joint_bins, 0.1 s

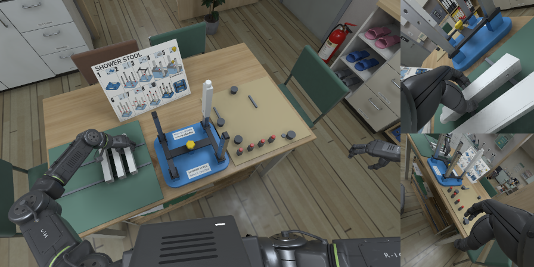R joints 15 126 -53 83 -7 65 83, 314 -586 1042, 0 0 -100, 74 67 -1, 52, tips 12 7 104, 20 72 106, 5 72 105, -9 34 56, -18 32 50. L joints 58 53 -75 72 111 -56 -70, 542 276 790, 0 0 -100, -29 96 0, 30, tips 13 -18 104, 20 -61 105, 5 -60 105, -9 -34 55, -18 -33 50. Torso joints 699. Base. Camera 131 -10 1683, 46 -6 -88, -10 -99 2

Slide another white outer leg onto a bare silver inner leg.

128 128 128 128 128 128 128 164 128 128 128 128 128 128 128 128 128 128 128 128 128 128 128 128 128 128 128 128 128 128 70 128 127 128 128 129 128 128 129 128 128 128 128 128 128 128 128 128 128 128
